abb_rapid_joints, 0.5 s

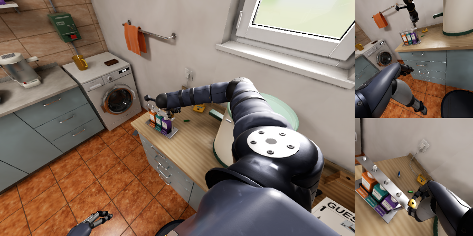R joints 65 58 -88 93 39 -83 112, 542 -427 187, 0 0 -100, 38 -92 0, 10, tips 15 30 124, 15 65 125, 7 45 63, -11 43 56, -22 42 51. L joints -21 14 -1 125 53 -79 -33, 304 120 146, -18 -29 -94, -66 74 -10, 96, tips 15 12 123, 21 -106 124, 4 -106 125, -13 -107 122, -28 -104 102. Torso joints 926. Base. Head -44 47. Camera 108 -55 777, 49 -47 -73, -69 -72 0
T_ROB_R: MoveAbsJ [64.9,58.3,-88.1,92.9,39.4,-83.5,112.4], vmax, fine, tool0;
T_ROB_R: g_MoveTo 10.0;
T_ROB_R: Set_thumb [15.3,30.0,123.7];
T_ROB_R: Set_index [15.0,64.8,124.7];
T_ROB_R: Set_middle [6.6,45.2,62.5];
T_ROB_R: Set_ring [-10.5,43.4,55.7];
T_ROB_R: Set_little [-22.1,41.9,51.1];
T_ROB_L: MoveAbsJ [-20.5,14.4,-0.7,125.3,53.2,-79.0,-32.6], vmax, fine, tool0;
T_ROB_L: g_MoveTo 96.0;
T_ROB_L: Set_thumb [15.0,12.0,123.1];
T_ROB_L: Set_index [21.1,-105.7,124.2];
T_ROB_L: Set_middle [4.0,-106.2,125.3];
T_ROB_L: Set_ring [-12.5,-106.9,121.5];
T_ROB_L: Set_little [-28.1,-104.4,102.2];
Set_torso [925.6];
Set_base [0.0,0.0,0.0];
Set_head [-43.9,47.1];

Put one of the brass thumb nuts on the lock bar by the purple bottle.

T_ROB_R: MoveAbsJ [63.8,57.6,-88.3,91.5,38.7,-82.2,112.8], vmax, fine, tool0;
T_ROB_R: g_MoveTo 0.0;
T_ROB_R: Set_thumb [16.1,38.2,121.7];
T_ROB_R: Set_index [16.0,56.7,122.7];
T_ROB_R: Set_middle [6.6,44.5,62.5];
T_ROB_R: Set_ring [-10.8,43.7,55.4];
T_ROB_R: Set_little [-21.4,41.2,51.2];
T_ROB_L: MoveAbsJ [-20.5,14.3,-0.8,125.3,53.1,-79.1,-32.5], vmax, fine, tool0;
